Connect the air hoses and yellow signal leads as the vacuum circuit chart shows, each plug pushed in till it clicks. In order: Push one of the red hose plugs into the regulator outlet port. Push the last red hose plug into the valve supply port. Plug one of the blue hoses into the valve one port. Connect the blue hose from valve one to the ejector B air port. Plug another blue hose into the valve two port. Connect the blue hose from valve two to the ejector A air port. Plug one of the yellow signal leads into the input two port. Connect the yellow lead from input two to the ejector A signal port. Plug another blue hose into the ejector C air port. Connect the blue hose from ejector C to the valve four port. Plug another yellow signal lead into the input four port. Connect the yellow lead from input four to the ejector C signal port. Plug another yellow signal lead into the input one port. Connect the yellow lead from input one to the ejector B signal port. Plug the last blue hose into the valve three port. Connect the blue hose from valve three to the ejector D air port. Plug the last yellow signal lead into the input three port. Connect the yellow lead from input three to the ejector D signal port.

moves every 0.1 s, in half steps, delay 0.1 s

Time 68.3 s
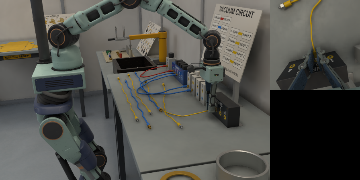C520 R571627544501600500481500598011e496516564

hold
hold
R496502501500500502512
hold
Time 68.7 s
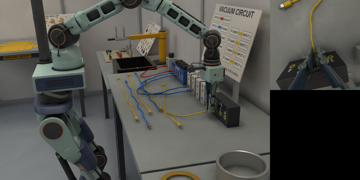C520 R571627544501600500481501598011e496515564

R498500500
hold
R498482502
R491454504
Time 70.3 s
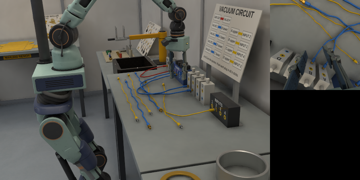C520 R543609603502600499416502554050e476485586

R467510622502454502500
R467512622502454500500
R467516624500454500500
R469520622500454500500
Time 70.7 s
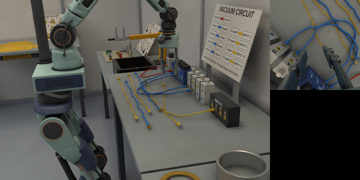C520 R534612634501600500401501517050e476486598

R475524607502462500500
R481526578502476500500
R490520545502488500500
R496510518
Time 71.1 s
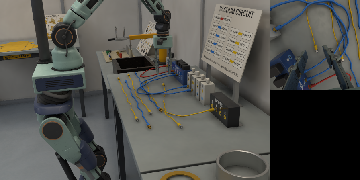C520 R530617651500600500400500497050e480491606

hold
hold
hold
hold
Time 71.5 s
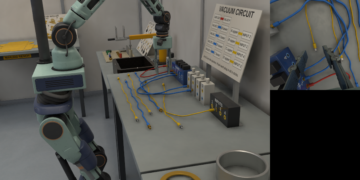C520 R530617652500600500400500496050e480491606

R500514498500500500473
R501528496
R501542494500502500500
R503546497
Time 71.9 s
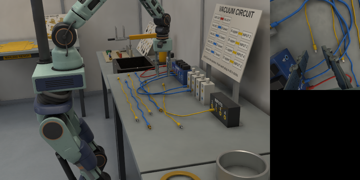C520 R530623651500600500400500497032e482494607

R500540498
R500532498
R500530498
R500532500
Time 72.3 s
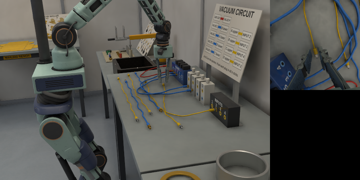C520 R530631651500600500400500497023e485498609

R500526502
R500516502
R500508500
hold
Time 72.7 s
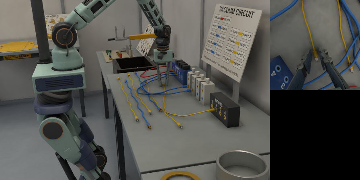C520 R530635651500600500400500497023e487500610

hold
R500500498500502500478
hold
R500500500
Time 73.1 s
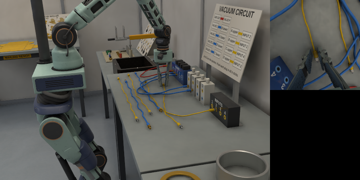C520 R530635651500600501400500498012e487500610

hold
hold
hold
R500486500500504500500
